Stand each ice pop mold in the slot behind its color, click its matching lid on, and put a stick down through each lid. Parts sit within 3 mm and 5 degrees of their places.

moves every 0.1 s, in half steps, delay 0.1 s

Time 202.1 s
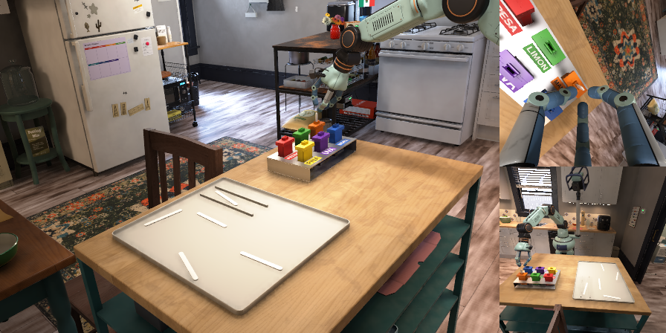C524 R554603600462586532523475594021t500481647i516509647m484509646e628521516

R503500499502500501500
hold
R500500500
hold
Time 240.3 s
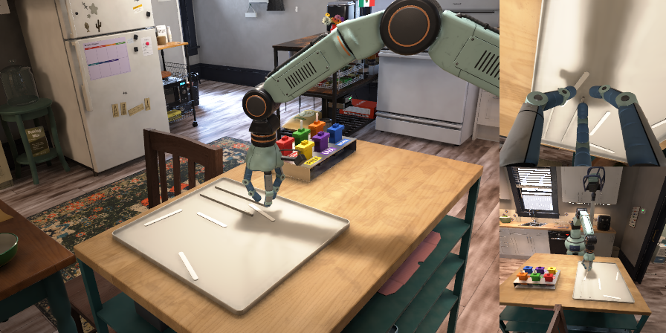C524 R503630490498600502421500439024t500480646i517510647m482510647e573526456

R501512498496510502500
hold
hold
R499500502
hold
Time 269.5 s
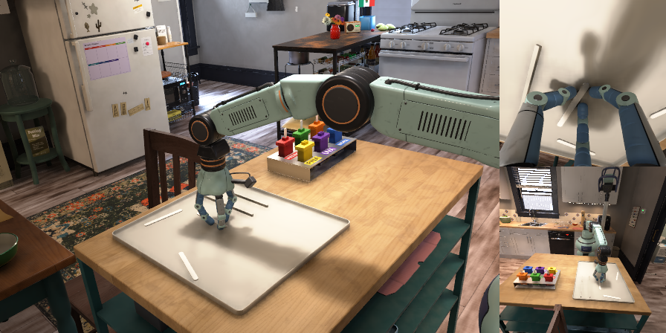C524 R472641485499600501430499428023t500480646i517510646m483510646e543555439

hold
Rt500504501i497498501m504498501
Ri497498501m503498501
Rt500504500m504497500
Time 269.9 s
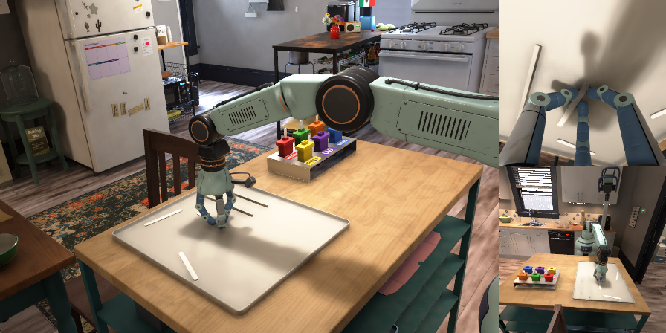C524 R472641485499600501430500428016t500484646i514508646m487508646e543555439

Rt500505500i496498500m505497500
Rt500505500i496498500m505497500
Rt500499500i496498500m500499500
Ri496497500m499500500
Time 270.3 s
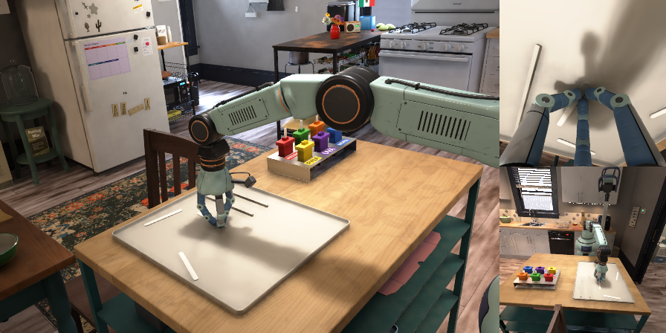C524 R472641485498600501430500428007t500489647i511506647m491506647e543555439

Ri495497500
hold
Ri496497500
Rt500511495i487492491m515492491
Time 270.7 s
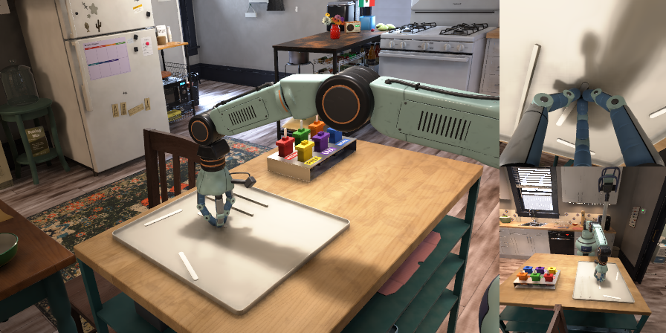C524 R472641484498600501430499428005t500487646i506504647m490505647e543555439

Rt500522487i475485478m528485478
Rt500528480i468480465m535480466
R500504500i469480467m533480468
R500492500t500527481m533480468
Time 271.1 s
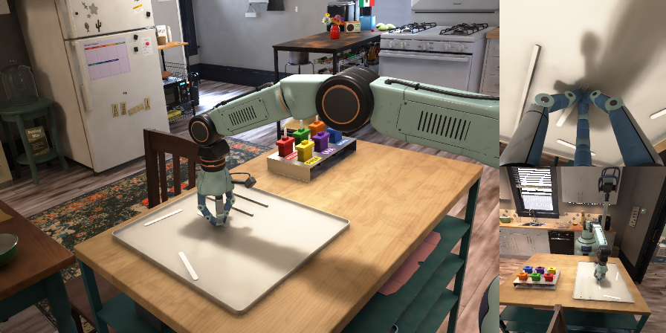C524 R472641485499600501430500428000t500490645i503504645m493505645e543555439

R500476500
R500456500
R500454500
R500464500
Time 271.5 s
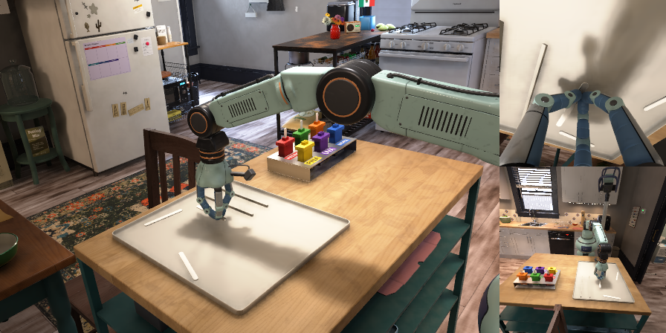C524 R472634485499600501430499428000t500490645i503504645m494505645e543551439

R498474499
R498484499
R501494498
hold
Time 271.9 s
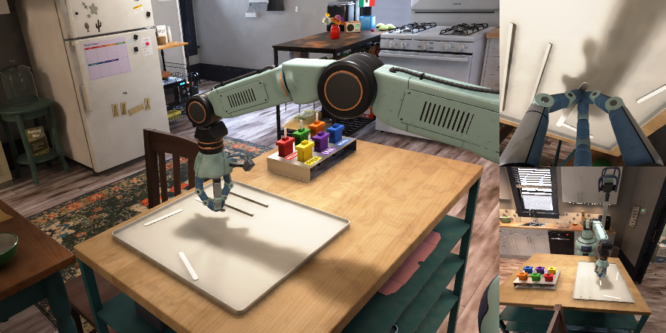C524 R472630485499600501430499428000t500490645i503504645m494505645e544549439

hold
hold
R517472519491512507500
R537444540482524515500
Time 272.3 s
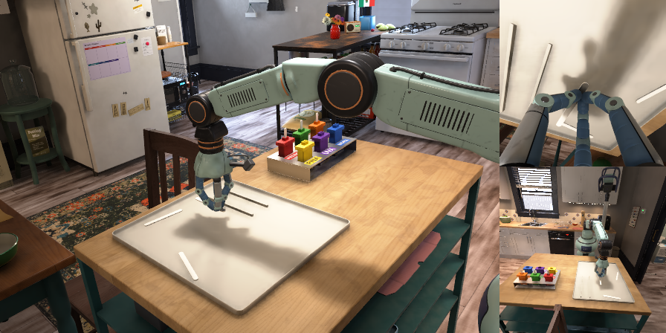C524 R472629484498600500430499429000t500490645i503504645m494505645e544548439

R553438557472538520500
R559452561464546525500
R555464560461550526500
R553468557460550528500
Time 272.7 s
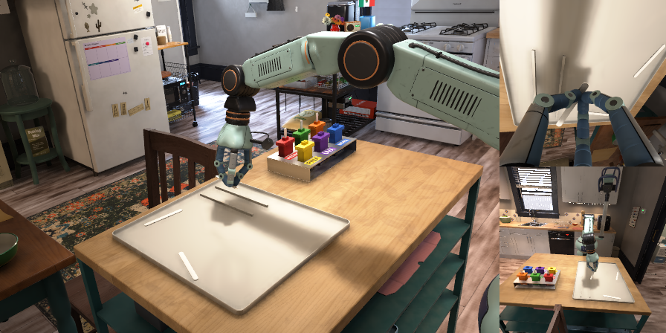C524 R483617496479596482415473455000t500490645i503504645m494504645e555538448

R551476551460548528500
R551478551460550528500
R549480547460548528500
R545482545460548528500
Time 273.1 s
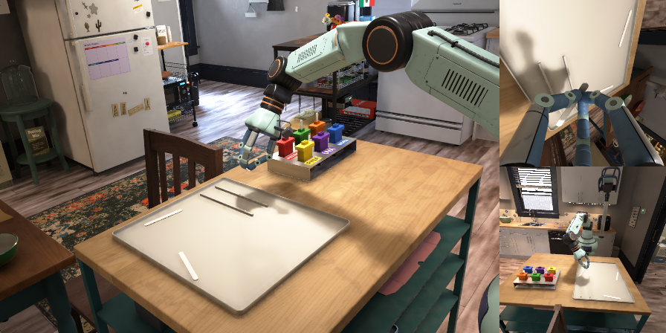C524 R493612507451581468414448500000t500490645i503504645m494504645e569534458

R544482544460548525500
R543484541459548527500
R544484540460548528500
R542484539461548526500
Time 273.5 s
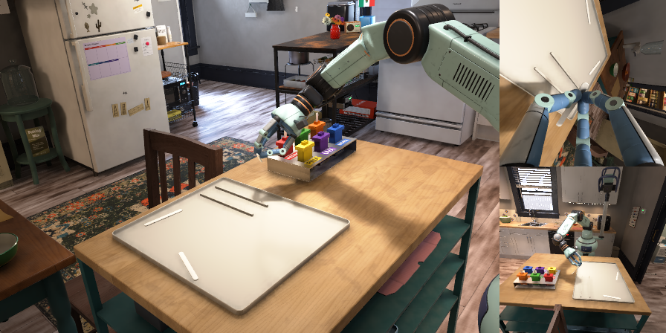C524 R502607516425559469434440546000t500490645i503504645m494504645e580532465

R543482541460550528500
R541482540463550527500
R542482539463550527500
R544482540463550527500
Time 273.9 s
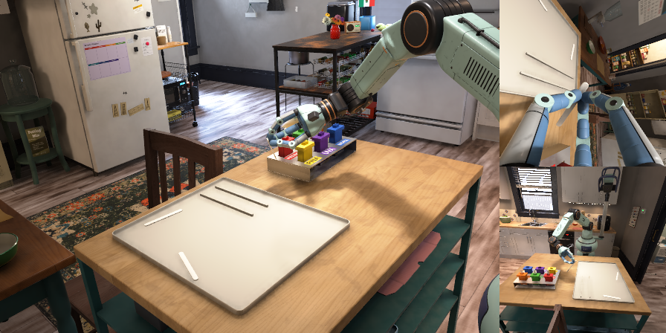C524 R510602525407536488470449580000t500490645i503504645m494504645e589529467

R546482544463552527500
R547478546467552529500
R549476550469554528500
R554474555471554529500
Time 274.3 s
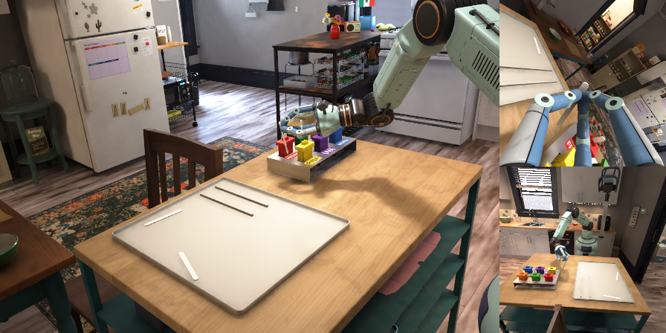C524 R520597536403516518513471595000t500490645i503504645m494504645e595525467

R561472562476554530500
R564474565480554530500
R554486558487542522500
R538498541495526513500
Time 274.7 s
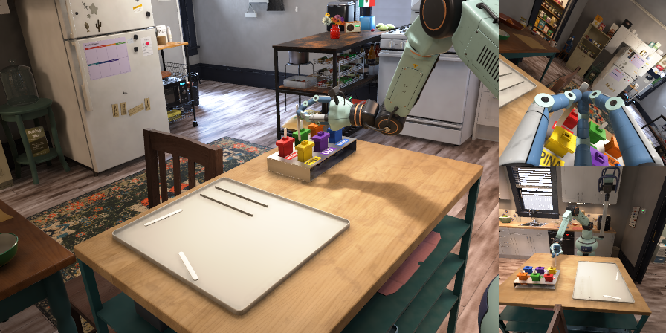C524 R534592550415502553553495585000t500490645i503504645m494504645e597521466

R521504524499514506500
R509502512498508503500
hold
hold
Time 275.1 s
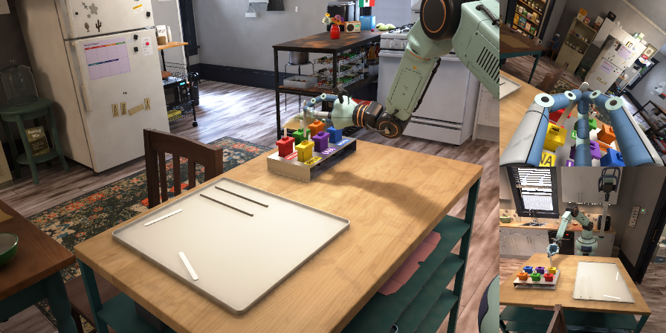C524 R538592555421500561561499579000t500490645i503504645m494504645e598523467

R500500500
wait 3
R500508500500498500500
R497516501
R499516502498498499500
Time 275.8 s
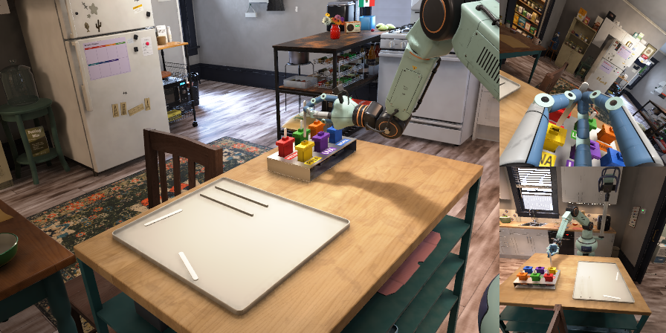C524 R538593555420500561561499580000t500490645i503504645m494504645e598523467

R500512500
R500510500
R500510500
R500510500
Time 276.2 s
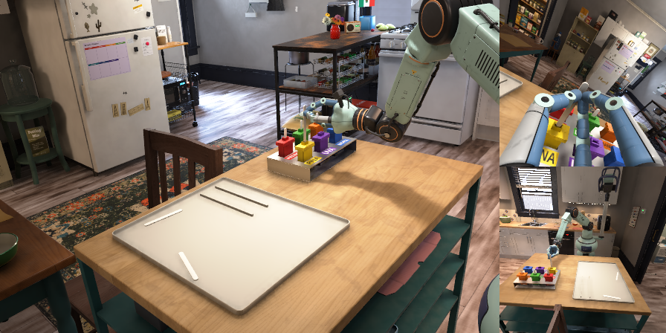C524 R538596555420501560560499580000t500490645i503504645m494504645e597525468

R500512500
R500510500
R500508500
hold
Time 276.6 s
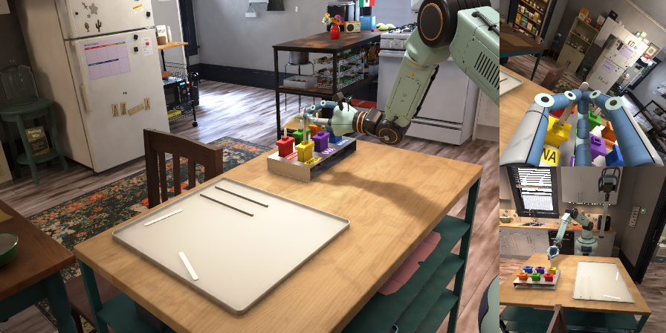C524 R538597555420500560560499580000t500490645i503504645m494504645e597527469

hold
hold
R500516500
R500530500
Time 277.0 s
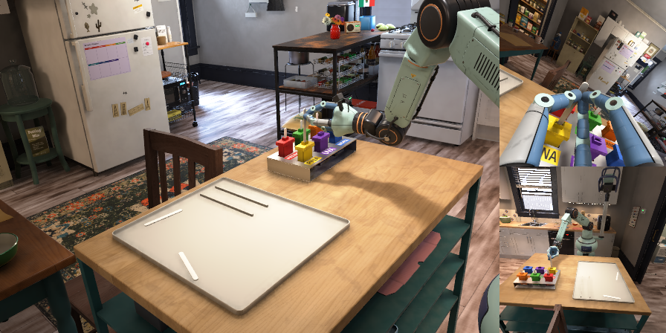C524 R538598555420500560560499580000t500490645i503504645m494504645e597527469

R500540500
R500542500
R500540500
R500536500
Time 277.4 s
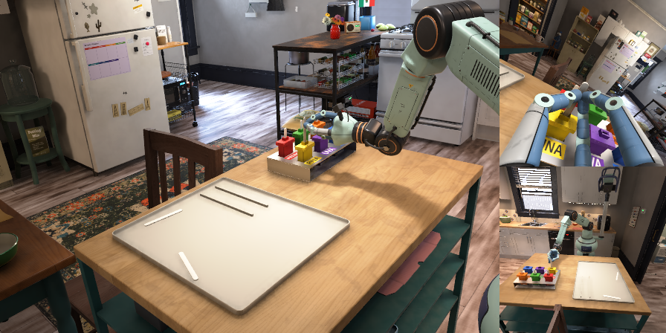C524 R538605555420500560560499580000t500489645i503504645m494504645e597532471

R500522500
Rm532481469
Rt500519488i479485479m523486480
Rt500502497i499497494m504497494
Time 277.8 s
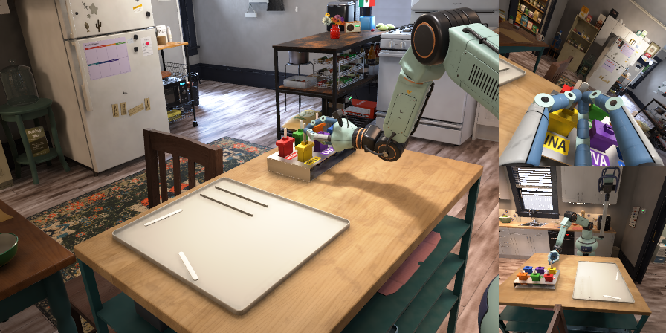C524 R538609555420500560560500580000t500489645i503504645m494504645e596535473

Rt500489501i515506501m488506501
Rt500487502i516508502m486507502
Rt500487502
Rt500495501
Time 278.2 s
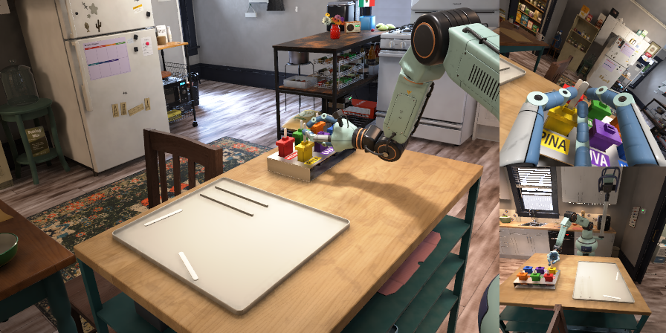C524 R538609555420501560560500580022t500479646i515509646m484509645e596535473

hold
R501496498i501500500
R509472493500500496500
R515450486498498487500
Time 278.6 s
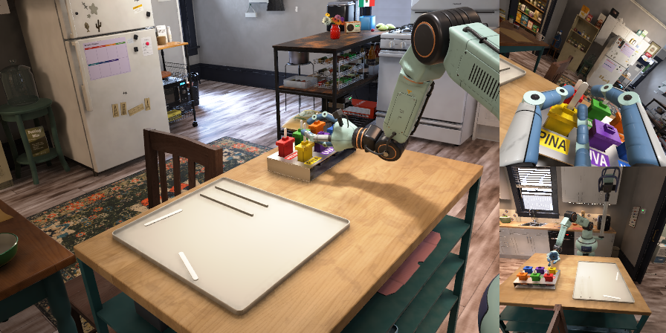C524 R538608555420501560560499580030t500476646i520512646m480511646e596535473

R510454487491492464500
R501470494485488442500
R499482497483486434500
R498484499483486434500t500505500i496498500m504498500
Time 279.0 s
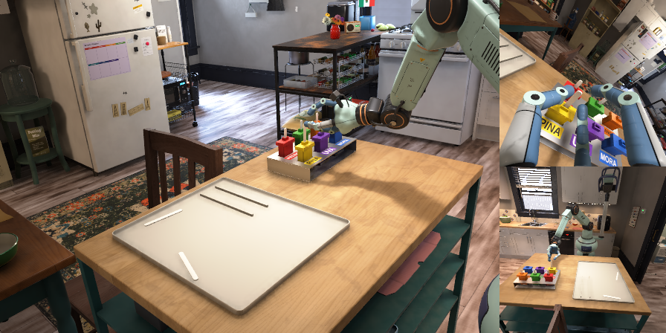C524 R540601553421530554553488584030t500477646i520511646m480511646e599519465

R499486502487488444500
R499488502489490452500t500505500i496498500m504498500
R497492501489492459500t500504499i495497498m505497498
R496492500492494463500t500511495i486492493m514492493
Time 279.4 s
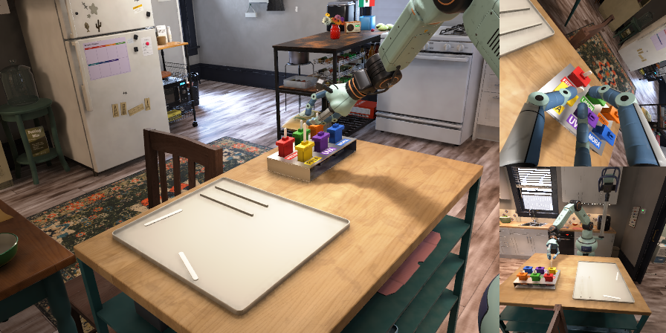C524 R540599553435563543538478590021t500482646i516509646m483509646e598510457

R496492500491494464500t500504499i495497498m505498498
R496492500491492464500t500507497i491495496m509495496
R496496500492494470500t500494503i507504504m493504504
R496496500494496475500
